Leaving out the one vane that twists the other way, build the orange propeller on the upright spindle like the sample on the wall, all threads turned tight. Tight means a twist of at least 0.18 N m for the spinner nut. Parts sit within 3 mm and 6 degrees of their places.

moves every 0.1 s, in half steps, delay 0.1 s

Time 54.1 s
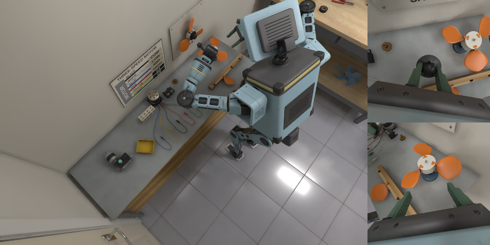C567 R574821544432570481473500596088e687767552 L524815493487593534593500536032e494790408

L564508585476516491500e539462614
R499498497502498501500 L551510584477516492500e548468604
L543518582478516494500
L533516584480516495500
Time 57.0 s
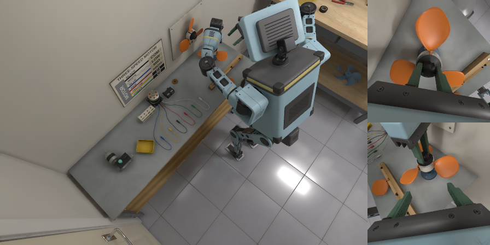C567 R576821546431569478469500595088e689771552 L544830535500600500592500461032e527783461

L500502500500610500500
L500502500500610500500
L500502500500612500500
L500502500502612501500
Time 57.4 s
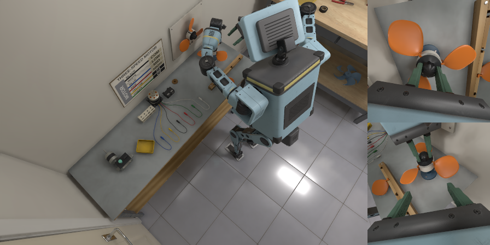C567 R576821546431569478469500595088e689771552 L544830536500600500534499406032e527781461

L500502500502610501500
L500500500500610500500
L500500500502612501500
L500500500502610501500
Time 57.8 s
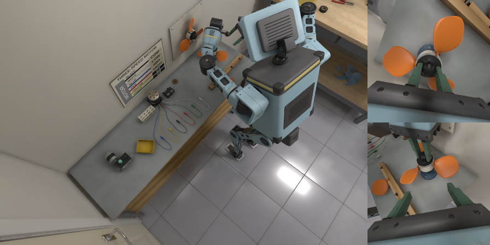C567 R576821546431569478469500595088e689771552 L544830536500600499444499417032e527780461

L500500500500610500500
L500500500500610500500
L501500498500604500500
L501500498500564500500
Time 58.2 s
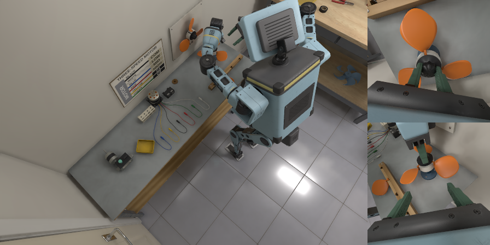C567 R576821546431569478469500595088e689771552 L544830536500600499403500474032e527779461

L501500498500524500500
hold
hold
L500500500501450498510
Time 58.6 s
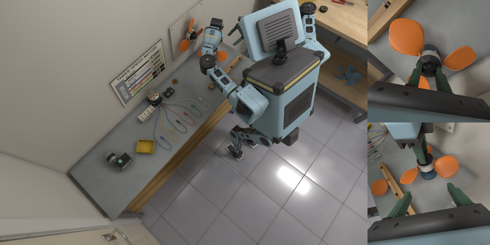C567 R576821547431569478469500595088e689771552 L544830536500600499400500504032e527779461

L500500500501400498508
L500500500500380500500
L500500500498380499500
L500500500498382499500
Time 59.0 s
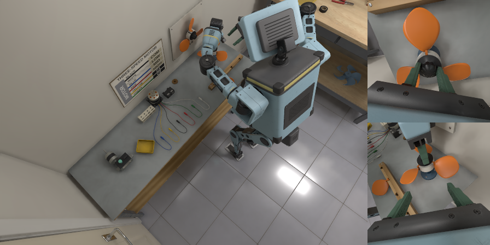C567 R576821546431569478469500595088e689771552 L544830536500600500415500447040e527779461

L500500500500382500500e500512500
L500500500500384500500
L500500500500384500500
L500500500500382500500
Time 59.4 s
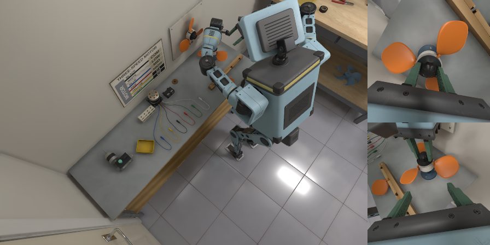C567 R576821546431569478469500595088e689771552 L545830536501600500486500401040e527781461

L500500500500382500500
L498500499500382500500
L500500500500380500500
L500500500500380500500
